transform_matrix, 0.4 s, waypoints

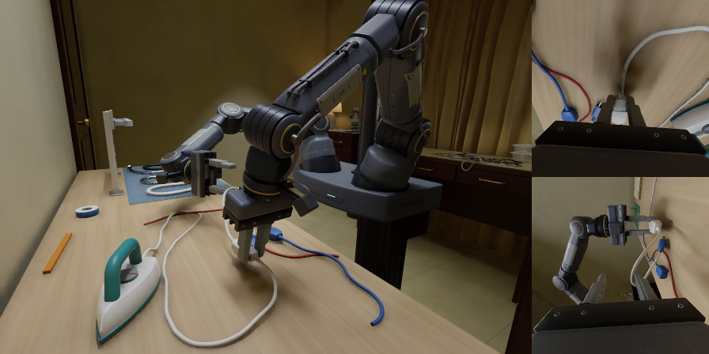R 543 118 129, -36 93 1, 4 2 -100, 50. L 574 295 38, 6 -24 -97, 99 17 2, 24. Camera 766 700 282, -47 -85 -23, -88 48 0
right matrix: 0.930 0.041 -0.365 0.543 0.364 0.022 0.931 0.118 0.046 -0.999 0.005 0.129; gripper: 0.050
left matrix: -0.161 0.985 0.058 0.574 0.957 0.170 -0.236 0.295 -0.243 0.017 -0.970 0.038; gripper: 0.024

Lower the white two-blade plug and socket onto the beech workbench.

right matrix: 0.930 0.041 -0.366 0.541 0.365 0.022 0.931 0.114 0.046 -0.999 0.005 0.133
left matrix: -0.186 0.982 0.036 0.574 0.959 0.190 -0.212 0.297 -0.215 -0.005 -0.977 0.016; gripper: 0.000
